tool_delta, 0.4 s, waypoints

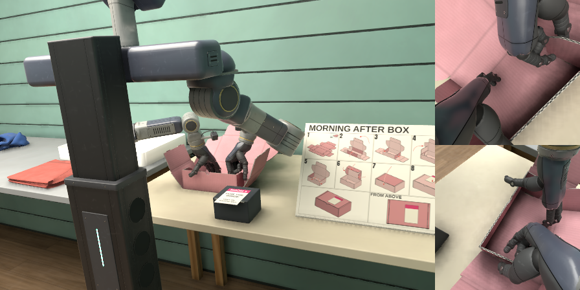R 45 486 1341, 17 89 -43, -87 34 36, 9, tips 15 29 124, 16 64 125, 7 43 69, -10 41 61, -22 40 56. L -93 500 1397, -24 93 -29, -59 -37 -72, 96, tips 15 37 106, 21 -130 107, 4 -129 109, -12 -131 104, -31 -125 84. Base. Camera 532, -2 25 97, 100 8 0

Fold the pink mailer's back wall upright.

R510486465500500500500t500500500i500500500m500500504r500500504l500500502 L499497512497500500500t499500500i499500499m500497500r500500500l500500500 B500500500
